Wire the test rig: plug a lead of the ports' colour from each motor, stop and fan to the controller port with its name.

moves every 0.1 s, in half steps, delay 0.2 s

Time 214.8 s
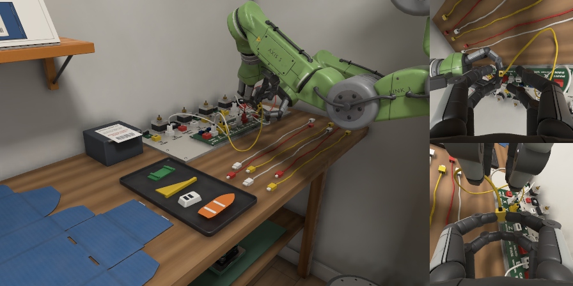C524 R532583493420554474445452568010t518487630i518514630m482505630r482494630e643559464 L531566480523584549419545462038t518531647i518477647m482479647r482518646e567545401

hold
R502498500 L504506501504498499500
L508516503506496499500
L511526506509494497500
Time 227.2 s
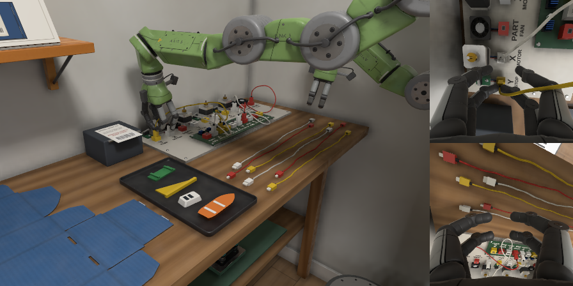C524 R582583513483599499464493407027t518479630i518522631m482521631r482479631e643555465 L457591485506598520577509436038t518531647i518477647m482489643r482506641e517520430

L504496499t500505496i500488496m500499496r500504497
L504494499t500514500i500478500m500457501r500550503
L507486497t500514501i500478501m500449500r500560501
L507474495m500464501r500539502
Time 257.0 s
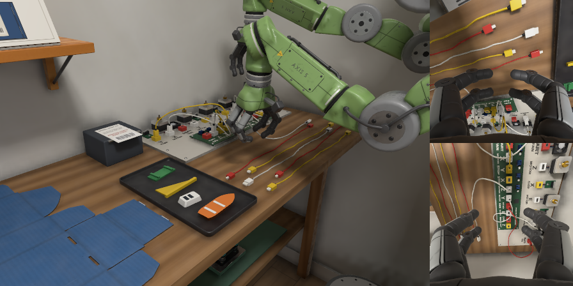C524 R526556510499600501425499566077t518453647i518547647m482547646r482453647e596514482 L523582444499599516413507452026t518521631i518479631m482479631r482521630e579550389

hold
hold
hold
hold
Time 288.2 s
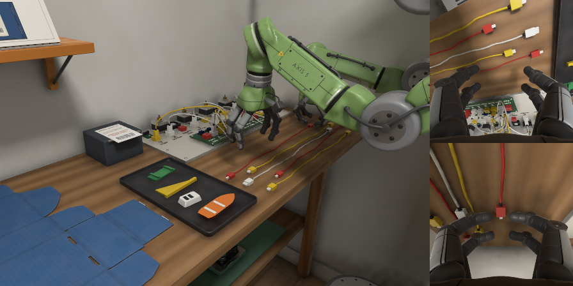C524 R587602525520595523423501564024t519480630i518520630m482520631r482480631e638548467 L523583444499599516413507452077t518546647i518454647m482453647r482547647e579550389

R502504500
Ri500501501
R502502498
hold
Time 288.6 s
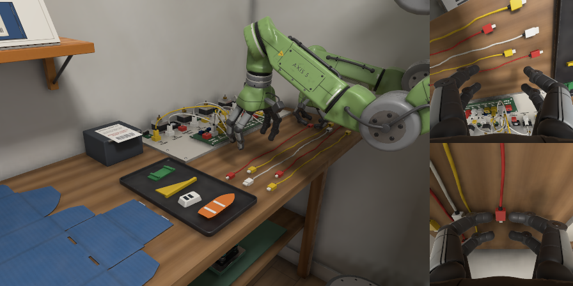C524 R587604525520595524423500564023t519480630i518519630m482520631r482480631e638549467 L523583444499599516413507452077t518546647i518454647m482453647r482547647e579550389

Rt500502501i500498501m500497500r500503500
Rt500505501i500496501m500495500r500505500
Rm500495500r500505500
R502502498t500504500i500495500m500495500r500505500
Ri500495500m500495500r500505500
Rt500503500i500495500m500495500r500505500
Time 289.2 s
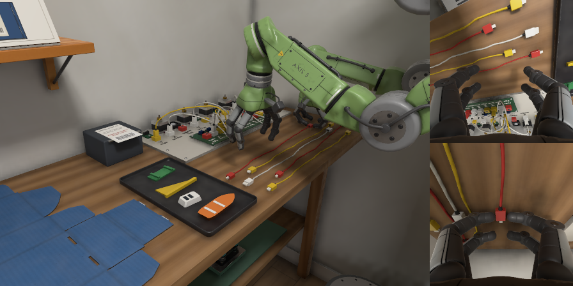C524 R587603525520595524423500564015t519484630i518516630m482515631r482485631e638549467 L523583444499599516413507452077t518546647i518454647m482453647r482547647e579550389

Rt500498500i500501500m500495500r500505500
Rm500495500r500505500
Rm500495500r500505500
Rt500500501i500500501m500499500r500501500
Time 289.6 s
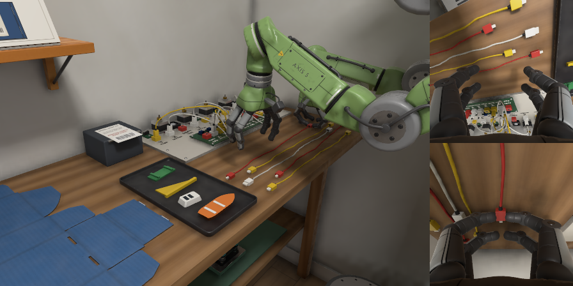C524 R587604525520595524423500564013t519485630i518514630m482510631r482490631e638549467 L523583444499599516413507452077t518546647i518454647m482453647r482547647e579550389

Rt500503499i500496498m500497497r500503497
Rt500506498i500491497m500493495r500507495
Rt500508496i500489494m500490493r500510493
Rt500505498i500492496m500493496r500507496
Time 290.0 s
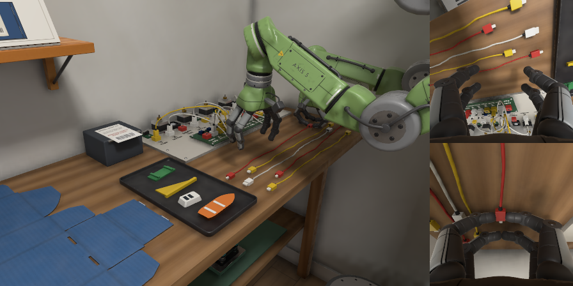C524 R587604525520595523423500564011t519486629i518513629m482506629r482494629e638549467 L523583444499599516413507452077t518546647i518454647m482453647r482547647e579550389

Ri500493497m500494497r500506497
Rt500503499i500495498m500496498r500505498
Ri500496498m500497498r500504498
Ri500494497m500495497r500505497 Lt500493500i500509500m500509500r500491500
Rt500504498i500492496m500494496r500506496 Lt500485500i500514500m500517501r500484501
Ri500493497m500495497r500505497 Lm500517501r500484501
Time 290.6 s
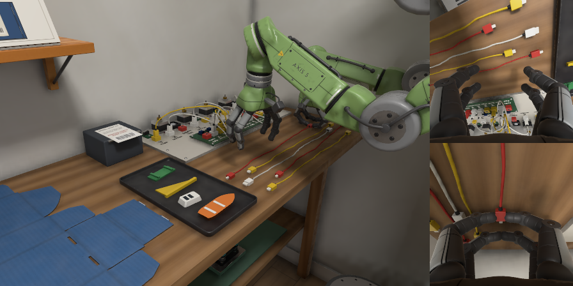C524 R587604525520595523423500564010t519486629i518513629m482506629r482494629e638549467 L523583444499599516413507452076t518546647i518454647m482453647r482547647e579550389

Rm500494496r500506496 Lm500516500r500485501
Rm500495497r500505497 Lm500512499r500485499
Rt500503499i500495498m500496498r500504498 Lr500488499
Rt500502500i500496499m500498499r500502499
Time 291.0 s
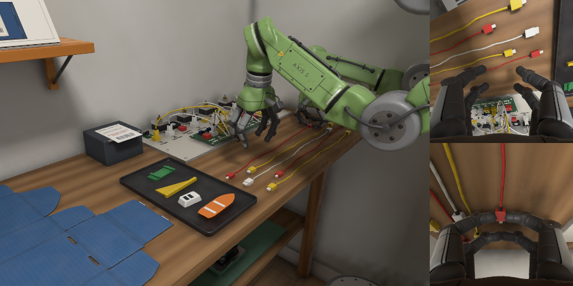C524 R587604525520595523423500564010t519486629i518513629m482506629r482494629e638549467 L523583444499599516413507452049t518532647i518467647m482473647r482528648e579550389

Rt500502499i500495498m500497498r500503498
Rt500503498i500494497m500495497r500505497
Rt500504498i500493497m500494497r500506497
Rt500505498i500492496m500493496r500507496
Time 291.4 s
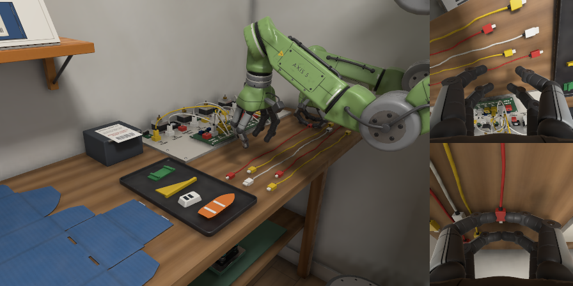C524 R587604525520595523423500564010t519486629i518513629m482506629r482494629e638549467 L523583444499599516413507452048t518531647i518467647m482478647r482518647e579550389

Rt500506497i500491495m500492495r500508495
Ri500490495
R500498498t500504499i500493497m500495497r500505497 L502498502
R500488500t499501500i500497499m500498499r500502499e500502500 L505490509505500497500
R500474500500500502500 L509480520507502493500
R496446497497500508500t500502499 L514470530512502490500
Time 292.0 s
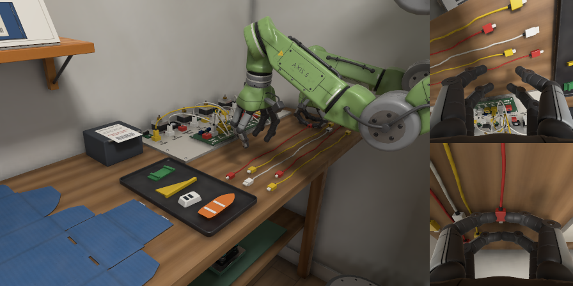C524 R587603525520595523423501564010t519486630i518513630m482506629r482494629e638549467 L523582445499598517413508452048t518531647i518467647m482478647r482518647e579550390

R493422491494498515500t500504498i500495498m500496498r500504498e506480499 L516462541514500488500
R486404486490498523500t500505498i500494498m500495498r500505498e504488501 L517458545516500486500
R478402483487498530500i500493497m500494498r500506498e501490504 L519458545516500486500e481484515
R462418472482496538500t500506498i500492496m500493497r500507497e502492502 L519458545518500487500e481492517
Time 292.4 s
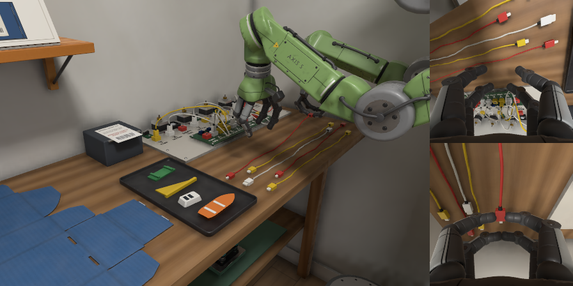C524 R585588523510597520423495563010t518486630i518513630m482506629r482494629e639546467 L526575454508596526414520453048t518531647i518467647m482478647r482518647e576545392

R448440460477494545500t500506497i500490495m500492496r500508496e506498499 L517458545518502487500e479492517
R437466450476494549500t500507497i500489495m500491495r500509495e511512494 L517458545516502486500
R432486445476494551500t500507496i500488494m500490494r500510494 L519460545516500486500
R426500442476494551500 L520466543516500486500
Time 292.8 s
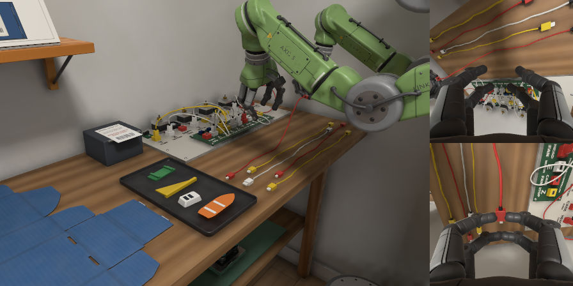C524 R574575515479598506424480562010t518487630i518513630m482506630r482494630e641546467 L530566464517591537416533457048t518531647i518467647m482478647r482518647e572543396

R424508442476494551500 L518474541514500488500
R422518440476494551500 L517492533509500491500
R420524439476494551500 L514508524507500495500
R420528439478494551500 L514518514
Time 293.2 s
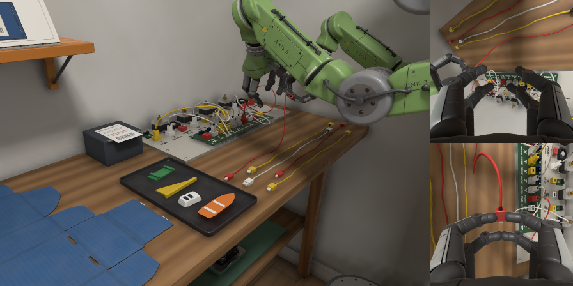C524 R557577503447584489431464563009t518487630i518513630m482506630r482494630e645553463 L534561473525586545419544461048t518531647i518467647m482479647r482518647e569541398

R422528440478494549500 L511520510
R439526450482496540500 L507518505
R455520467488498528500 L506514503
R476512482493498517500
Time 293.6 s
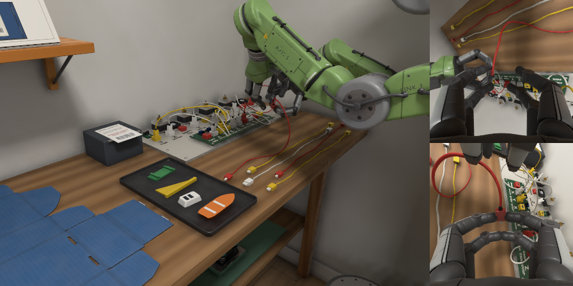C524 R540581491424560476442454567009t518487630i518513630m482506630r482494630e648560461 L536565475526585546420545461048t518531647i518467647m482479647r482518647e570544398

R493504493 L504502501
Rt500506497i499490495m500492495r500508495
Rt500504498i499494497m500495497r500505497
Rt500503498m500496498r500504498
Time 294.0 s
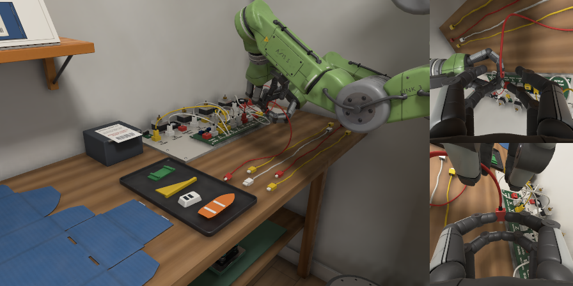C524 R537583489420554474445451568009t518487630i518513630m482506630r482494630e649561460 L536566476526585546420545461048t518531647i518467647m482479647r482518647e570545398

Ri499495497 L500500498
Ri499494497
Ri499495498 L502504500502500498500
L504510503503502496500
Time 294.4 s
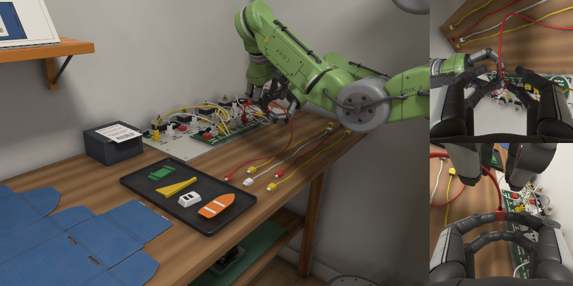C524 R537583489420554474445451568010t518486630i518513630m482506630r482494630e649561460 L536566476526585546420545461048t518531647i518467647m482479647r482518647e570545398

L505520505505502497500
L507530507505502495500
Ri499494497 L509532509505502495500
L509528509
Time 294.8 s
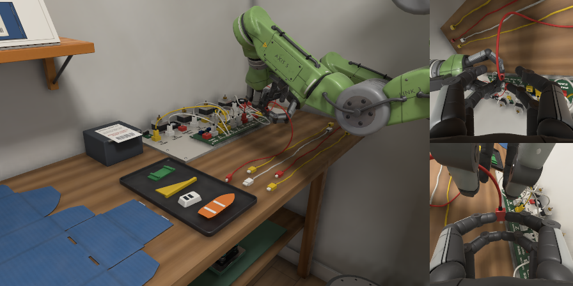C524 R537583489420554474445451568010t518486630i518513631m482506630r482494630e649561460 L537570477529583548421549464048t518531647i518467647m482479647r482518647e571548398

L509522507502500500500
L507516505
L506508503
hold
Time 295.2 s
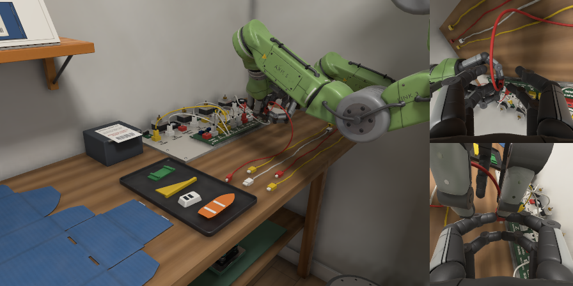C524 R537583489420554474445451568010t518486630i518513631m482506630r482494630e649561460 L539575479530582549421550465048t518531647i518467647m482479647r482518647e571550397

Ri499494497
Ri499494497
Ri499494497
Ri499494497 Lm500507500r500493500
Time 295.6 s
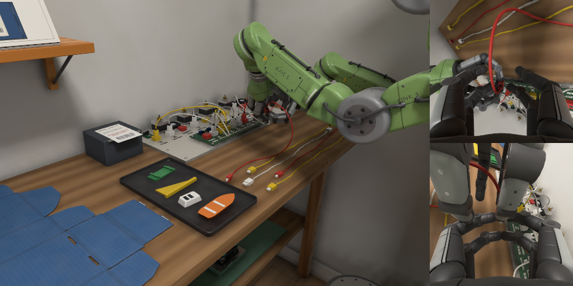C524 R537583489420554474445451568010t518486630i518513630m482506630r482494630e649561460 L539576479530582549421550465048t518531647i518467647m482479647r482518647e572551397

Ri498494497 Lm500519493r500481492
Ri498494497 Lm500519493r500481492
Ri498494497 Lm500518492r500483491
Ri498494498 Lm500518491r500482490
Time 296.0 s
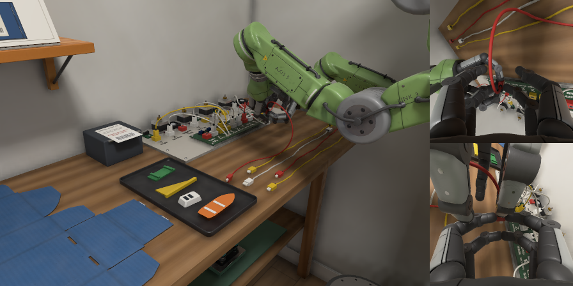C524 R537583489420554474445451568010t518486630i518513630m482506630r482494630e649561460 L539576479530582549421550465048t518531647i518467647m482490644r482507643e572551397

Ri498494498
Ri498494498
Ri498494497
Ri498494497 Lm500517491
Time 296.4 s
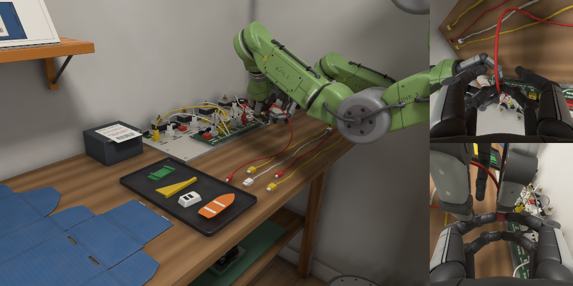C524 R537583489420554474445451568010t518486630i518513631m482506630r482494630e649561460 L539576479530582549421550465048t518531647i518467647m482491643r482507643e572551397

Ri498494497
Ri498494497
Ri498494497
Ri498494497
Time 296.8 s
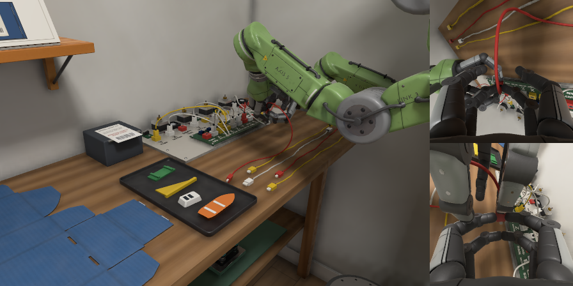C524 R537583489420554474445451568010t518486630i518513630m482506630r482494630e649561460 L539576479530582549421550465048t518531647i518467647m482491643r482507643e572551397

Ri498494497
Ri498494497
Ri498494497
Rt500502499i499496498m500497498r500503498
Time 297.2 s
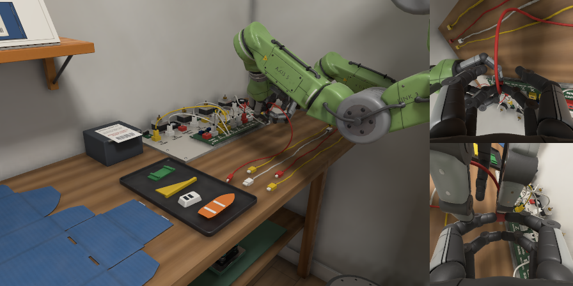C524 R537583489420554474445451568010t518486630i518513630m482506630r482494630e649561460 L539576479530582549421550465048t518531647i518467647m482491643r482507643e572551397

Rt500501500i500499500m500499500r500501500
Rt500499500i500501500m500501500r500499500
Rt500498500i500501500m500501500r500499500
Rt500498500i500502500m500502500r500498500
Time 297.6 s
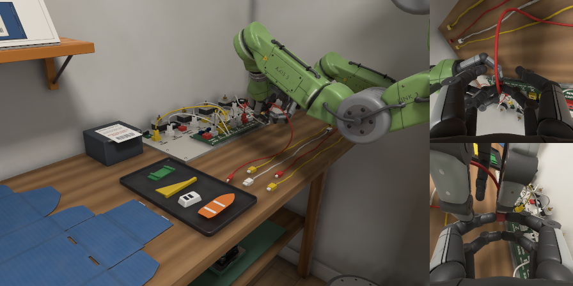C524 R537583489420554474445451568011t518486630i518514631m482507630r482493630e649561460 L539576479530582549421550465048t518531647i518467647m482491643r482507643e572551397

Rt500497500i500503500m500503500r500497500
Rt500494500i500507500m500510500r500491500 L502500498
Rt500494500i500507500m500512500r500488500
Rt500497500i500504500r500490500
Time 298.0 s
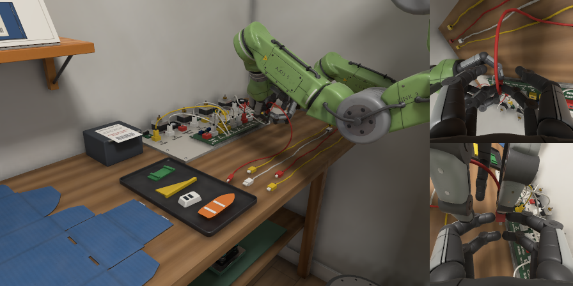C524 R537583489420554474445451568020t518481630i518517631m482511630r482489630e649561460 L539576479530582549421550465048t518531647i518467647m482491643r482507643e572551397

Rr500494500
hold
Rm500501500
hold
